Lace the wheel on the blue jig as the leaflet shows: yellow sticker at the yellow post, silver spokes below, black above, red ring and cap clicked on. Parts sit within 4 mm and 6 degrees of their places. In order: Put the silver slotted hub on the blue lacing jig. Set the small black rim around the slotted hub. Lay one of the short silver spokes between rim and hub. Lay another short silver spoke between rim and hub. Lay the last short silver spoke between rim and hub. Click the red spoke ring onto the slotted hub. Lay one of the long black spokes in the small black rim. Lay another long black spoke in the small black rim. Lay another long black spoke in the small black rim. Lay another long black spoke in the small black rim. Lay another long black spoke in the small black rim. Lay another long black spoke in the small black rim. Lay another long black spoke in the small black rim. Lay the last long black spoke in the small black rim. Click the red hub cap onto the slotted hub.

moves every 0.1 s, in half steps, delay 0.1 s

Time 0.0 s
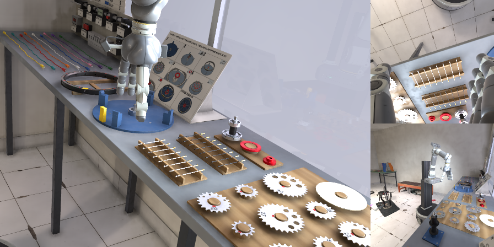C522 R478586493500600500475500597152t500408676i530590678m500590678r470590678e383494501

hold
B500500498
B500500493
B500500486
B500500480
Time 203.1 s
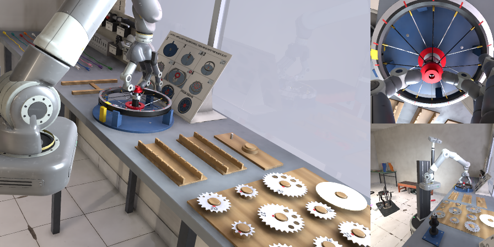C522 R471610589498600501556500583033t500470658i530594676m500526660r470595676e459504497

R500518500
R500516500
R500516500
hold
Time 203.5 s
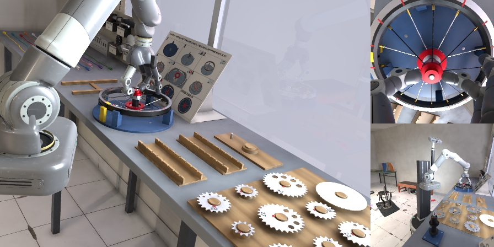C522 R471613589498600502556500583034t500470658i530594676m500527660r470595676e461505498

hold
R498508499
R498502499
hold
hold
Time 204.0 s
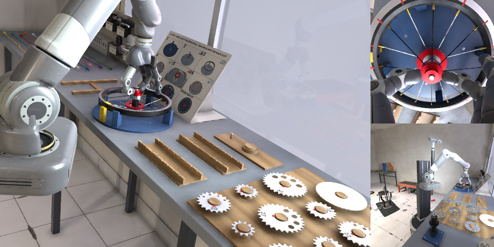C522 R471613589498600501556500583034t500469658i530594676m500526660r470595676e461505498

Rt500509497m500486495
R500502500t500503499m500495498
R500500500t500499500m500501500
Rt500497500m500502500
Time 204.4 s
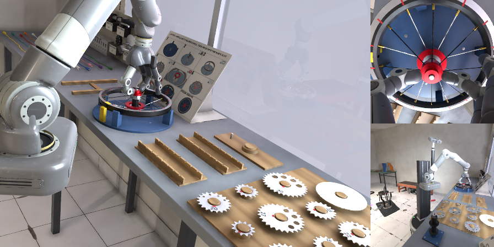C522 R471613589498600502556500583034t500469658i530594676m500526660r470595676e461505498

Rt500496500m500504500
Rt500495500m500505500
Ri500514493m500505500r500514492
Ri500517491r500517491
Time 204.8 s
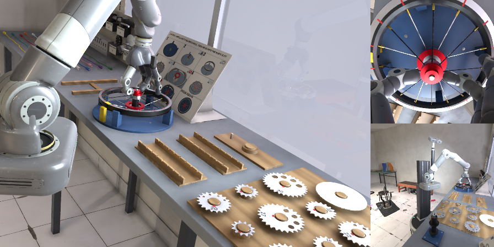C522 R471613589498600501556500583040t500466658i530594676m500530660r470595676e461505498

Ri500517490r500517490
Ri500516489r500514490
R501498498i500513490r500513490
R501490498i500510492
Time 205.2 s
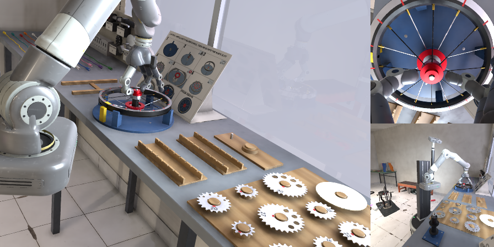C522 R471613589498600501556500583045t500464658i530614665m500533660r470614665e461505498

R498478499i500506495r500506495
R498466499
R498454499
R492440492
